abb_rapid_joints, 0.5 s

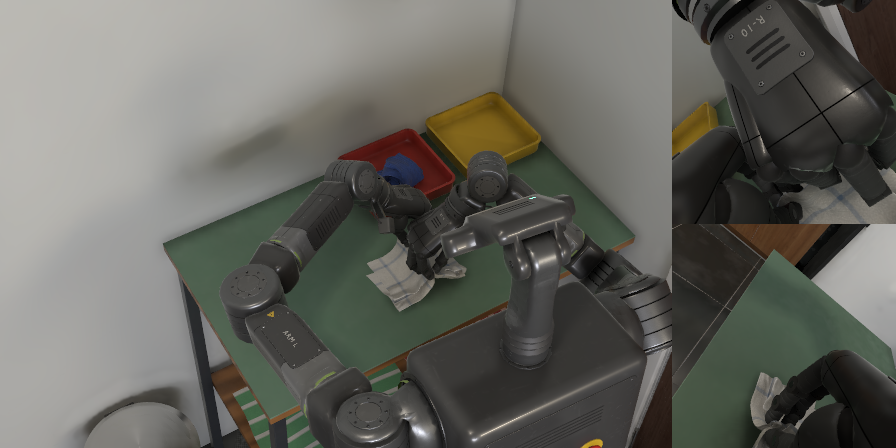R joints 41 27 -27 112 70 -98 -35, 417 -106 61, 4 -4 -100, 6 100 -4, 1, tips 15 37 124, 24 52 125, 6 53 125, -10 43 56, -22 42 51. L joints 83 9 -83 70 104 -59 -40, 496 -111 62, -4 -5 -100, 6 100 -5, 0, tips 17 -39 124, 25 -52 126, 6 -48 123, -10 -43 56, -22 -42 51. Torso joints 242. Base. Camera -581 574 1588, 58 -29 -76, -45 -89 -1
T_ROB_R: MoveAbsJ [41.5,27.0,-27.5,111.9,70.0,-98.2,-35.4], vmax, fine, tool0;
T_ROB_R: g_MoveTo 0.5;
T_ROB_R: Set_thumb [14.9,37.1,123.5];
T_ROB_R: Set_index [23.6,51.9,124.9];
T_ROB_R: Set_middle [5.7,53.4,125.2];
T_ROB_R: Set_ring [-9.8,42.8,55.7];
T_ROB_R: Set_little [-21.9,41.7,50.9];
T_ROB_L: MoveAbsJ [83.2,9.2,-83.4,70.0,103.7,-58.8,-40.0], vmax, fine, tool0;
T_ROB_L: g_MoveTo 0.0;
T_ROB_L: Set_thumb [16.5,-38.8,123.5];
T_ROB_L: Set_index [24.9,-51.7,125.9];
T_ROB_L: Set_middle [5.5,-48.0,123.2];
T_ROB_L: Set_ring [-10.5,-42.7,56.1];
T_ROB_L: Set_little [-22.0,-42.1,51.1];
Set_torso [241.7];
Set_base [0.0,0.0,0.0];

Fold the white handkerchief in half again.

T_ROB_R: MoveAbsJ [46.8,27.6,-30.7,112.4,71.3,-100.6,-31.1], vmax, fine, tool0;
T_ROB_R: g_MoveTo 0.0;
T_ROB_R: Set_thumb [17.1,55.9,115.8];
T_ROB_R: Set_index [21.3,43.1,121.1];
T_ROB_R: Set_middle [5.2,43.5,120.2];
T_ROB_R: Set_ring [-10.7,42.5,55.6];
T_ROB_R: Set_little [-21.5,41.6,50.9];
T_ROB_L: MoveAbsJ [84.0,10.9,-82.2,71.6,106.6,-57.8,-40.8], vmax, fine, tool0;
T_ROB_L: Set_thumb [17.6,-57.2,116.1];
T_ROB_L: Set_index [20.9,-39.7,120.9];
T_ROB_L: Set_middle [5.0,-42.1,120.3];
T_ROB_L: Set_ring [-10.7,-42.9,56.0];
T_ROB_L: Set_little [-21.5,-41.8,51.2];
Set_base [0.0,0.2,0.0];
